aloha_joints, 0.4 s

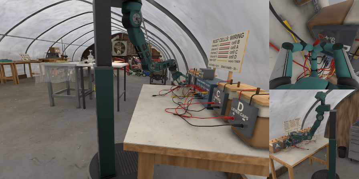R joints -18 24 77 -3 -72 92, 624 60 71, 53 -55 -65, -11 -80 59, 2, tips 0 -12 137, 6 3 135, -8 5 137. Torso joints 710. Base. Camera -205 -926 327, 31 92 -25, 95 -32 2
[-0.307, 0.418, 1.343, -0.061, -1.260, 1.613, 0.01, 0.000, -0.012, 0.137, 0.006, 0.003, 0.135, -0.008, 0.005, 0.137, 0.710, 0.000, 0.000, 0.000]

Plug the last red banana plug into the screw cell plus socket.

[-0.286, 0.448, 1.288, -0.049, -1.234, 1.592, 0.00, 0.000, -0.006, 0.133, 0.001, 0.000, 0.132, 0.001, 0.000, 0.130, 0.710, 0.000, 0.000, 0.000]
